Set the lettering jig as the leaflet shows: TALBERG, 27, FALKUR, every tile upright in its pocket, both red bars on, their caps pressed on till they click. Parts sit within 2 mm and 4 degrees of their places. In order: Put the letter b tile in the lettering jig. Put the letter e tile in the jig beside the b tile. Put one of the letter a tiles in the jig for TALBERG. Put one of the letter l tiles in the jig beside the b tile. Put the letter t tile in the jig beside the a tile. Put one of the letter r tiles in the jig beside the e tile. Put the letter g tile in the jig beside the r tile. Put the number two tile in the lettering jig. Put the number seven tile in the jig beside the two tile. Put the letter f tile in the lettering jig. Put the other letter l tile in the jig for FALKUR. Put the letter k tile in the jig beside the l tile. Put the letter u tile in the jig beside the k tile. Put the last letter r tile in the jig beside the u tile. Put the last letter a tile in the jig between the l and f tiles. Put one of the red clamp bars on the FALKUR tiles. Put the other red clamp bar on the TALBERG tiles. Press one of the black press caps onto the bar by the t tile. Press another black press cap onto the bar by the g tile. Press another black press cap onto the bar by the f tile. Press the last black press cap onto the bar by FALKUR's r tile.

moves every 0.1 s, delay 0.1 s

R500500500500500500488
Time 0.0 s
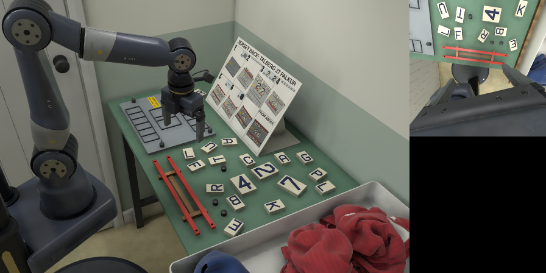C538 R486667469500600499578499438110e407582453

R503502499500501500500
R508504498500502500482
R517509497500505500500
R528515496500508500485
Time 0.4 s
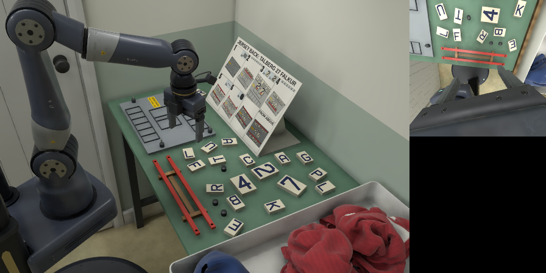C538 R489668469500600499577499436086e409582453

R539522495500511500500
R549527493500514500495
R552532492500515500500
R548534493500515499500
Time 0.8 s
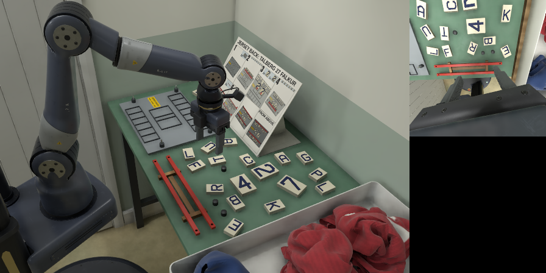C538 R507679466499600499564500423073e427586455

R539534494500512499500
R530535495500509499500
R518534497500505499500
R508534499500502499500
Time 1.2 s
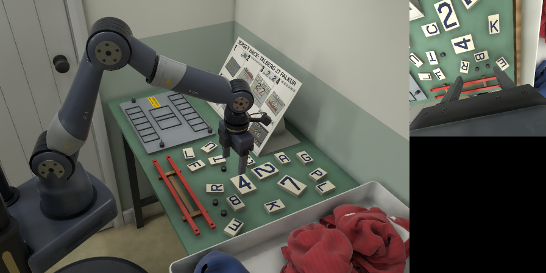C538 R523695464499600499550500414073e448595457

R502533500
R500531500
R499527500
R499522500
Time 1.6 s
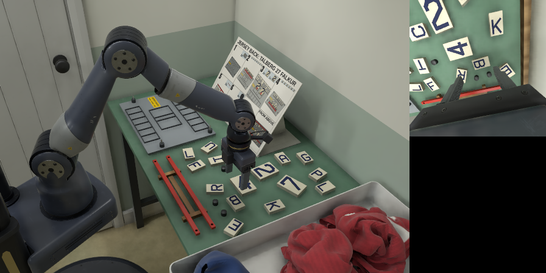C538 R524709464500600499549500413073e455600457

R499516500501501500500
R499510500
hold
R499501500
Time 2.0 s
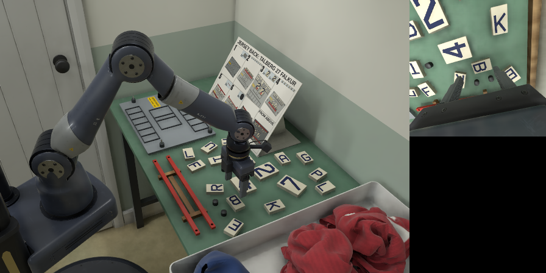C538 R524716464500600500549500413073e459603458

hold
hold
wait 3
R499498500
hold
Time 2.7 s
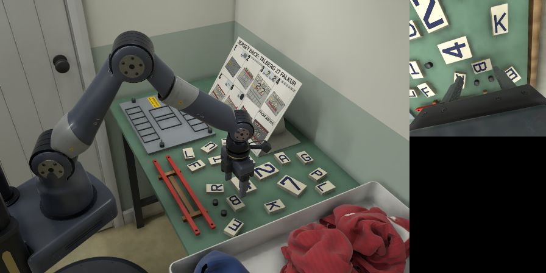C538 R524716464500600500549500413073e459603458

hold
R500500499
R500501498
R500503497500499500500
R501508495
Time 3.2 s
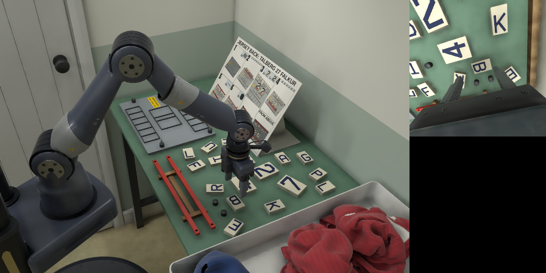C538 R524716464500600500549500413073e459603458

R501514494
R501518494
R500520496
R500519498
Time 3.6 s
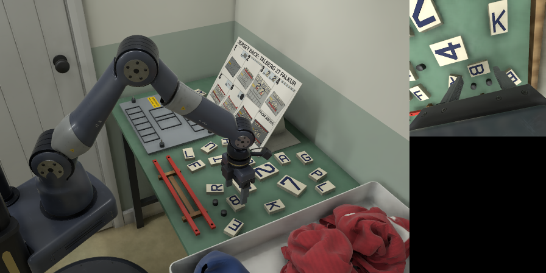C538 R525721461500600500550500413073e462606457

R500515499500499499492
R500510500
R499506500500500500480
hold
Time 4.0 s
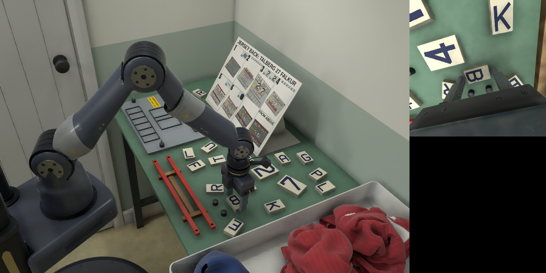C538 R525728461500600500550500414065e466609457

hold
hold
R499499500
R499494500500500500490
R499485501
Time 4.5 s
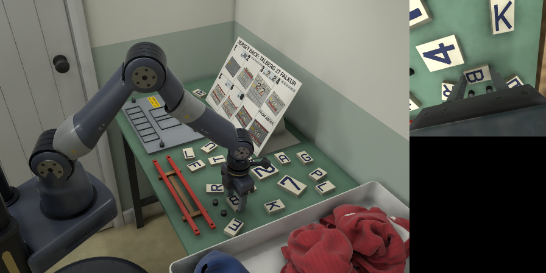C538 R525729461500600500550500413055e466609457

R498474505500498500500
R495467512500496500500
R491470523500492500500
R487477535500488500500
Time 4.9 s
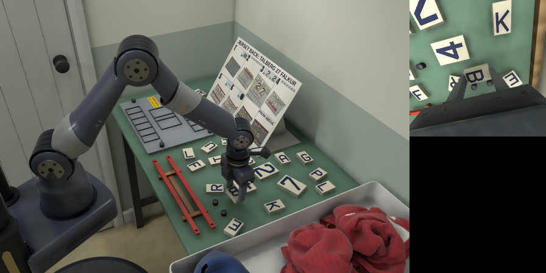C538 R524719464500600500553500415055e461604458

R484488546500484500500
R481496553500481500500
R479499557500480500500
R479499557500480500500
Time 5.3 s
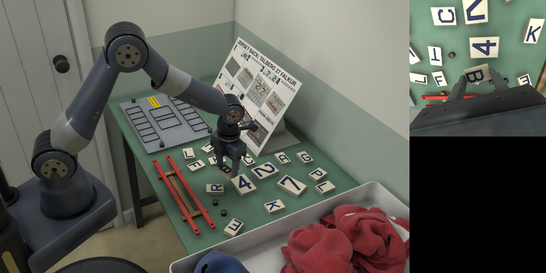C538 R517713483500600500571499430055e454600466

R479500557501479501500
R480500557501479501500
R480499558501480500500
R479499559501480500500
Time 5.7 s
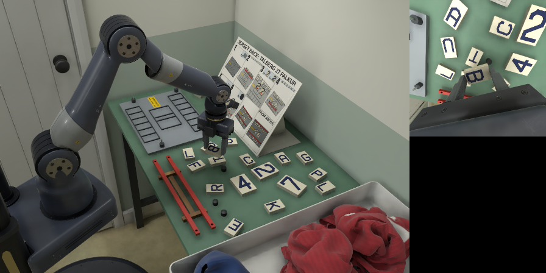C538 R508713508500600500590500455055e450601478

R479499558501479500500
R479500557500480500500
R479500558500480500500
R480500557501480500500
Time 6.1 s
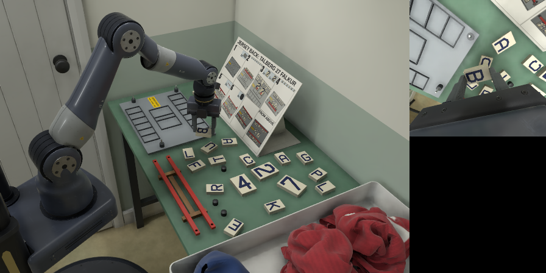C538 R499713534500600499599500485055e446604491

R480499556501480500500
R480499557501479500500
R479499558501479500500
R480499555501480500500
